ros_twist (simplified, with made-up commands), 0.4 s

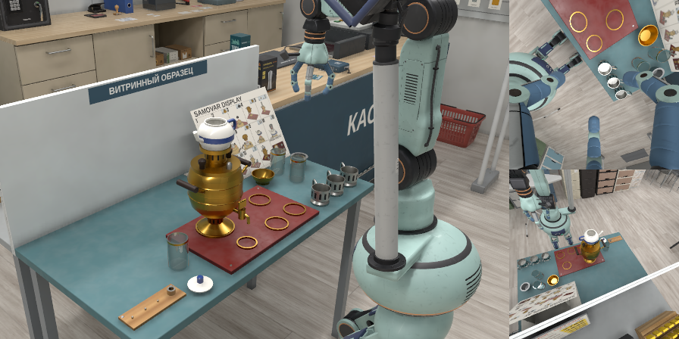R 315 -55 410, 0 0 -100, 45 -89 0, 83, tips 0 -50 146, 43 25 146, -43 25 147. Base. Camera -493 1202 879, 56 -70 -44, -77 -64 3

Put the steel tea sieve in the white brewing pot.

twist: {linear: {x: 0.000, y: 0.000, z: 0.000}, angular: {x: 0.00, y: 0.00, z: 0.00}}
gripper: {position: 0.084}
thumb: {thumb_x: 0.000, thumb_y: 0.000, thumb_z: 0.000}
index: {index_x: 0.000, index_y: 0.000, index_z: 0.000}
middle: {middle_x: 0.000, middle_y: 0.000, middle_z: 0.000}
cmd_vel: {linear: {x: -0.027, y: -0.056}, angular: {z: 0.000}}
